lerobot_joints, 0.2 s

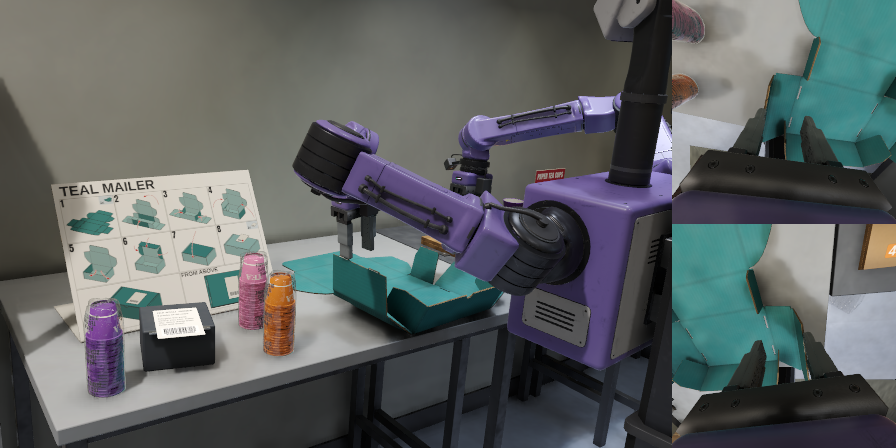R joints 135 38 44 97 -26 -85 -117, 513 -200 955, -3 10 -99, -1 -100 -10, 54. L joints 122 44 64 102 87 93 26, 497 159 957, 1 -11 -99, 4 -99 11, 50. Torso joints 668. Base. Camera -429 1008 1347, 73 -63 -26, -64 -77 5
{"right_j1.pos": 135.0, "right_j2.pos": 38.4, "right_j3.pos": 43.6, "right_j4.pos": 97.2, "right_j5.pos": -26.4, "right_j6.pos": -85.3, "right_j7.pos": -116.7, "right_grip.pos": 57, "left_j1.pos": 121.9, "left_j2.pos": 43.5, "left_j3.pos": 64.0, "left_j4.pos": 102.2, "left_j5.pos": 87.4, "left_j6.pos": 93.2, "left_j7.pos": 25.9, "left_grip.pos": 53, "t1.pos": 668.3, "forward.pos": 0.0, "left.pos": 0.0, "turn_left.pos": 0.0}

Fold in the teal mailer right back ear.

{"right_j1.pos": 122.1, "right_j2.pos": 24.2, "right_j3.pos": 45.3, "right_j4.pos": 70.3, "right_j5.pos": -7.3, "right_j6.pos": -103.9, "right_j7.pos": -119.8, "right_grip.pos": 57, "left_j1.pos": 121.7, "left_j2.pos": 37.7, "left_j3.pos": 66.0, "left_j4.pos": 101.8, "left_j5.pos": 87.9, "left_j6.pos": 94.0, "left_j7.pos": 51.0, "left_grip.pos": 53, "t1.pos": 668.3, "forward.pos": 0.1, "left.pos": 0.0, "turn_left.pos": 0.0}
